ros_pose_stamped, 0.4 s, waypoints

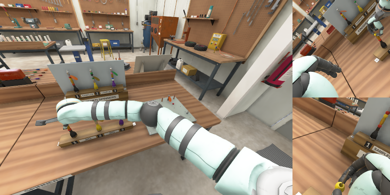R 546 225 125, -6 41 -91, 99 14 0, 5, tips 15 26 90, 15 49 92, 6 37 56. L 308 402 318, 0 0 -100, -100 0 0, 81, tips 13 10 103, 18 -89 104, 3 -90 105. Base. Head -20 32. Camera 154 -28 550, 71 -30 -63, -34 -94 5
right_pose: {position: {x: 0.5460, y: 0.2252, z: 0.1245}, orientation: {x: -0.641, y: -0.737, z: -0.140, w: 0.163}}
right_gripper: {position: 0.0047}
right_thumb: {thumb_x: 0.0148, thumb_y: 0.0260, thumb_z: 0.0901}
right_index: {index_x: 0.0151, index_y: 0.0493, index_z: 0.0918}
right_middle: {middle_x: 0.0057, middle_y: 0.0375, middle_z: 0.0558}
left_pose: {position: {x: 0.3078, y: 0.4017, z: 0.3177}, orientation: {x: 0.707, y: -0.707, z: 0.000, w: 0.001}}
left_gripper: {position: 0.0806}
left_thumb: {thumb_x: 0.0127, thumb_y: 0.0103, thumb_z: 0.1033}
left_index: {index_x: 0.0178, index_y: -0.0890, index_z: 0.1043}
left_middle: {middle_x: 0.0035, middle_y: -0.0895, middle_z: 0.1053}
base: {forward: 0.0000, left: 0.0000, turn_left: 0.000}
head: {pan: -0.352, tilt: 0.551}

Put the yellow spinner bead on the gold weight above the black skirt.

right_pose: {position: {x: 0.5456, y: 0.2251, z: 0.1204}, orientation: {x: -0.641, y: -0.737, z: -0.140, w: 0.163}}
right_gripper: {position: 0.0003}
right_thumb: {thumb_x: 0.0148, thumb_y: 0.0286, thumb_z: 0.0891}
right_index: {index_x: 0.0160, index_y: 0.0473, index_z: 0.0910}
right_middle: {middle_x: 0.0057, middle_y: 0.0375, middle_z: 0.0557}
left_pose: {position: {x: 0.3076, y: 0.4017, z: 0.3177}, orientation: {x: 0.707, y: -0.707, z: 0.000, w: 0.001}}
base: {forward: -0.0001, left: 0.0000, turn_left: 0.000}
